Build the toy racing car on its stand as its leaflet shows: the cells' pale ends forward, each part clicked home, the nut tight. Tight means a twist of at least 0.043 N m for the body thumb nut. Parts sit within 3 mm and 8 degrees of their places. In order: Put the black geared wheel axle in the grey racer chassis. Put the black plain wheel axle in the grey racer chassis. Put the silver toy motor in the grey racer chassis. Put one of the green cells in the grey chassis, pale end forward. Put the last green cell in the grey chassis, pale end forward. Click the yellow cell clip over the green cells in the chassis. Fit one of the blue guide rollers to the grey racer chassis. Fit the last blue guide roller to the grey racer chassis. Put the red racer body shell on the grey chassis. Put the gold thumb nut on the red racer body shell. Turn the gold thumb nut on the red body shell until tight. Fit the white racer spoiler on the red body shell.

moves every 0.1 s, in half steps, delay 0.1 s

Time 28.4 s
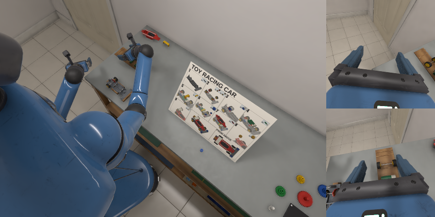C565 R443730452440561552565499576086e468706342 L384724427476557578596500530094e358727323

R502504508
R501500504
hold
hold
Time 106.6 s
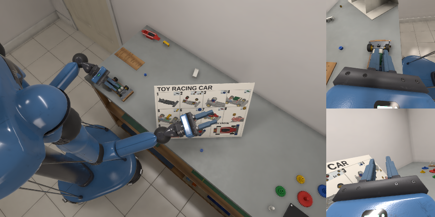C565 R552688330591465522526506404031e422727301 L436738393575552459439530427013e335727364

hold
hold
L500506500
L500498500
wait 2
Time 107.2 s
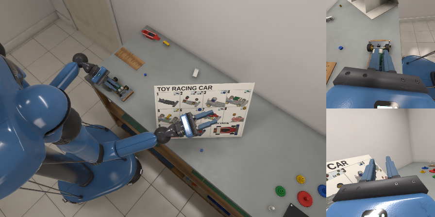C565 R552689330591465522526506404031e422728301 L436738393574553459438530427013e336727365

hold
hold
L500498500
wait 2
L500500500500500500514
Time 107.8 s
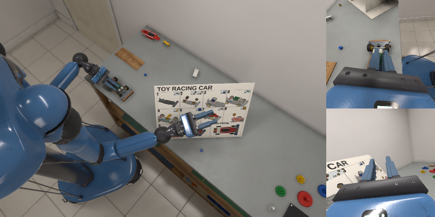C565 R552689331591465523526506404031e422728301 L436737393574553459438529427013e336727365

L500502500500500500505
hold
hold
L500502500
hold
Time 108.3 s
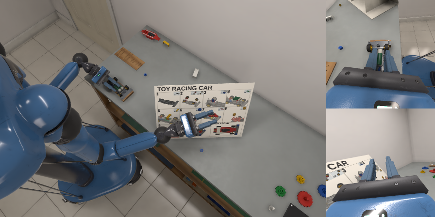C565 R552688331591465522526506404031e422728301 L436738393574553459438529427018e336727365

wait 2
L500494500
L500486500
L500486500
hold
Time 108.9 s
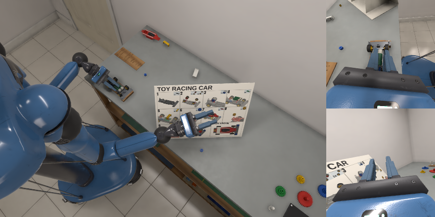C565 R552689331591465522526506404031e422728301 L436736393574553459438529427018e336727365

hold
hold
L500500500500500500491
hold
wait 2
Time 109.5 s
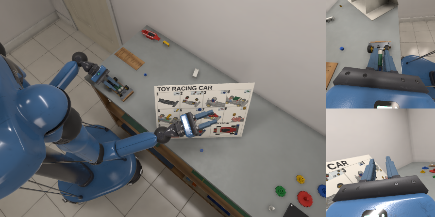C565 R552689331591465522526506404031e422728301 L436736393574553459438529427018e336727365

hold
hold
L500504500
L500510500
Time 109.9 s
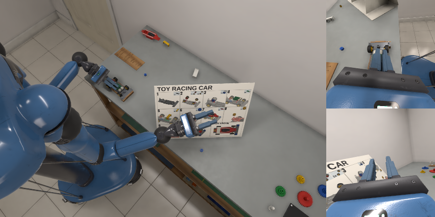C565 R552689331591465522526506404031e422728301 L436736393574553459438529427008e336727365

L500514500
L501516502
L501514502
L501514502
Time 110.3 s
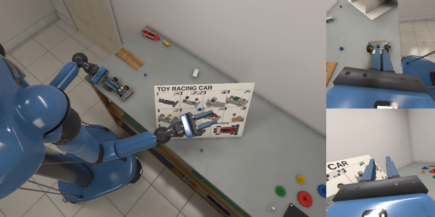C565 R552688330591465522526506404031e422727301 L436737393574552459438530427008e336727365

hold
hold
L501502502500500504510
L501494502
L501492502501500502500
